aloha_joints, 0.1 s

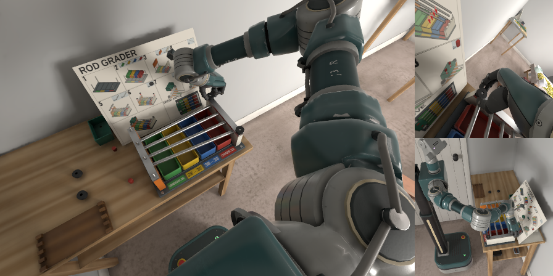R joints 99 49 -123 99 -117 88 -44, 537 -318 108, 1 0 -100, 17 -99 0, 20, tips 16 31 123, 24 66 125, 6 66 124, -10 40 63, -21 39 57. Torso joints 701. Base. Head -32 59. Camera 112 -40 627, 44 -27 -86, -53 -85 0
[1.733, 0.862, -2.152, 1.731, -2.033, 1.536, -0.776, 0.21, 0.016, 0.031, 0.123, 0.024, 0.066, 0.125, 0.006, 0.066, 0.124, -0.010, 0.040, 0.063, -0.021, 0.039, 0.057, 0.701, 0.000, 0.000, 0.000, -0.559, 1.022]

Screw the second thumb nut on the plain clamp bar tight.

[1.698, 0.811, -2.109, 1.629, -1.921, 1.623, -0.643, 0.05, 0.018, 0.058, 0.112, 0.022, 0.050, 0.120, 0.006, 0.052, 0.119, -0.010, 0.040, 0.061, -0.020, 0.039, 0.055, 0.701, 0.000, 0.000, 0.000, -0.559, 1.022]
